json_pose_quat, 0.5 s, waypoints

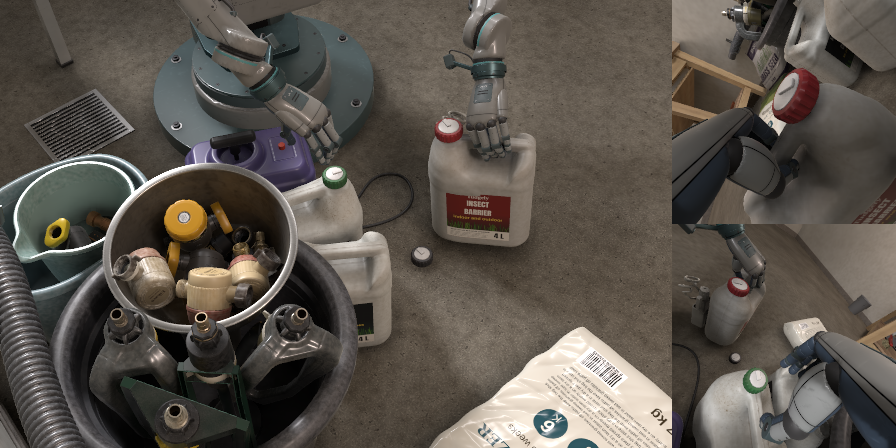R 540 -62 346, -1 0 -100, 71 71 0, 63, tips 15 8 122, 21 87 123, 4 87 123, -13 87 119, -28 88 105. L 604 269 241, 35 17 -92, -69 71 -14, 1, tips 21 -41 119, 19 -61 122, 4 -54 122, -12 -59 119, -28 -63 107. Camera 1561 -382 1410, -60 21 -77, 39 92 -5
{"right": {"position": [0.540, -0.062, 0.346], "rotation": [0.003, -0.384, -0.924, 0.001], "gripper": 0.063, "thumb": [0.015, 0.008, 0.122], "index": [0.021, 0.087, 0.123], "middle": [0.004, 0.087, 0.123], "ring": [-0.013, 0.087, 0.119], "little": [-0.028, 0.088, 0.105]}, "left": {"position": [0.604, 0.269, 0.241], "rotation": [0.200, -0.383, 0.902, 0.009], "gripper": 0.001, "thumb": [0.021, -0.041, 0.119], "index": [0.019, -0.061, 0.122], "middle": [0.004, -0.054, 0.122], "ring": [-0.012, -0.059, 0.119], "little": [-0.028, -0.063, 0.107]}}

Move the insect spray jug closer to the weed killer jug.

{"right": {"position": [0.539, -0.063, 0.347], "rotation": [0.001, -0.383, -0.924, 0.000], "thumb": [0.015, 0.009, 0.122], "little": [-0.028, 0.087, 0.105]}, "left": {"position": [0.582, 0.253, 0.225], "rotation": [0.201, -0.383, 0.901, 0.009], "gripper": 0.000, "thumb": [0.022, -0.075, 0.097], "index": [0.020, -0.040, 0.114], "middle": [0.005, -0.045, 0.116], "ring": [-0.012, -0.054, 0.117], "little": [-0.027, -0.063, 0.107]}}
